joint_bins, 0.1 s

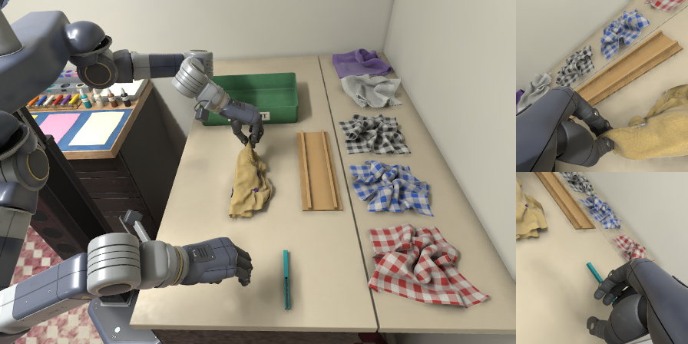R joints 81 67 -67 100 85 -70 -19, 491 -334 77, 15 9 -99, 86 49 17, 24, tips 15 27 125, 21 66 126, 4 66 126, -12 67 122, -28 69 109. L joints 24 77 -75 105 38 -98 72, 518 60 79, 9 1 -100, -99 -8 -9, 0, tips 15 -37 125, 22 -50 126, 8 -51 125, -13 -47 122, -27 -49 109. Torso joints 559. Base. Camera 602 -637 641, -7 71 -70, 100 4 -7

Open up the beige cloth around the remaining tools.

128 128 128 128 128 128 128 65 128 128 128 128 128 128 128 128 128 128 128 128 128 128 128 128 128 128 128 128 128 128 0 128 128 128 128 128 128 128 128 128 128 128 128 128 128 128 128 128 128 128
